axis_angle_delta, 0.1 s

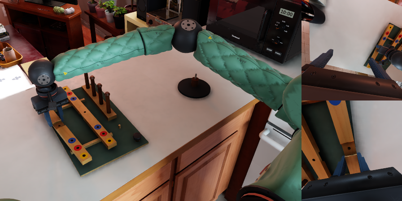R 821 279 957, 0 0 -100, 7 100 0, 33. L 826 524 1243, 0 0 -100, 0 -100 0, 110. Camera 44 547 1655, 56 -55 -62, -69 -73 2

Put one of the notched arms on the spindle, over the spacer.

right position: -0.2 -0.6 3.0; rotation: -0.13 0.13 -0.98 0.5; gripper: 2.3
left position: 0.0 0.0 0.0; rotation: 0.63 -0.78 -0.01 0.1
